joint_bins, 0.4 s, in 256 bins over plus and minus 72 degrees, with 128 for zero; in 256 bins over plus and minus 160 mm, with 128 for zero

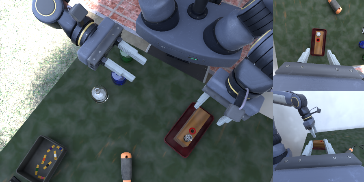R joints 6 15 1 100 59 72 69, 463 -83 234, 13 96 -25, 99 -14 -1, 40. L joints -20 14 2 98 -23 61 13, 462 129 148, 25 -8 -96, -28 -96 0, 60. Torso joints 418. Camera 644 -2 636, -31 -13 -94, -40 92 0

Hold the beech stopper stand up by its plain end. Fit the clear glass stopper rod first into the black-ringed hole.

128 128 128 128 128 128 128 93 128 128 128 127 128 129 128 138 128
